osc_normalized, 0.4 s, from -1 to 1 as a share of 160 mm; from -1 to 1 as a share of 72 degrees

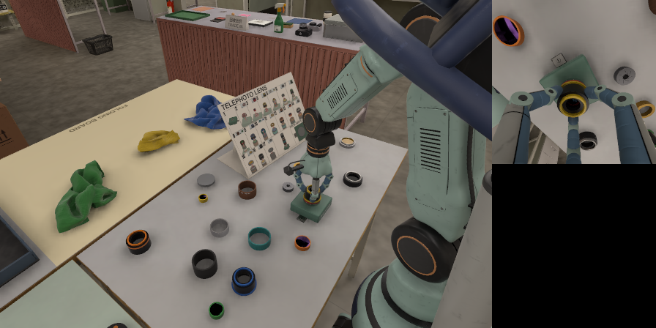R 291 -135 69, 0 0 -100, 51 -86 0, 40, tips 0 -28 146, 22 14 146, -26 14 146. Base. Camera 38 500 701, 49 -62 -62, -80 -60 -4

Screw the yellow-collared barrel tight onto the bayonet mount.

[0.000, 0.000, 0.000, -0.001, -0.001, -0.044, 0.65, 0.000, 0.000, 0.000, 0.011, -0.006, 0.013, 0.020, 0.009, -0.002, 0.000, 0.000, 0.000]
